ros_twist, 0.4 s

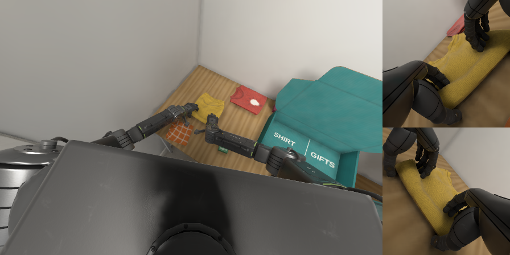R 477 -34 819, 24 1 -97, 97 1 24, 45, tips 13 12 104, 18 69 105, 4 70 105, -11 67 102, -23 68 92. L 526 73 820, 20 -13 -97, -81 54 -24, 48, tips 12 -10 105, 18 -70 106, 3 -71 105, -11 -68 102, -23 -69 92. Base. Camera 110 11 1537, 40 7 -91, 18 -98 0

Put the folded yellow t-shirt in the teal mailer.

right_twist: {linear: {x: 0.010, y: 0.001, z: -0.002}, angular: {x: 0.00, y: 0.00, z: 0.00}}
right_gripper: {position: 0.021}
right_thumb: {thumb_x: 0.001, thumb_y: 0.016, thumb_z: -0.002}
right_index: {index_x: 0.000, index_y: -0.018, index_z: -0.002}
right_middle: {middle_x: 0.000, middle_y: -0.020, middle_z: -0.003}
right_ring: {ring_x: 0.000, ring_y: -0.020, ring_z: 0.000}
right_little: {little_x: 0.000, little_y: -0.021, little_z: 0.000}
left_twist: {linear: {x: 0.008, y: -0.006, z: 0.000}, angular: {x: 0.00, y: 0.00, z: 0.00}}
left_gripper: {position: 0.019}
left_thumb: {thumb_x: 0.001, thumb_y: -0.024, thumb_z: -0.004}
left_index: {index_x: 0.000, index_y: 0.022, index_z: -0.003}
left_middle: {middle_x: 0.000, middle_y: 0.021, middle_z: -0.001}
left_ring: {ring_x: 0.000, ring_y: 0.021, ring_z: 0.000}
left_little: {little_x: 0.000, little_y: 0.020, little_z: 0.000}
cmd_vel: {linear: {x: 0.000, y: 0.000}, angular: {z: 0.000}}
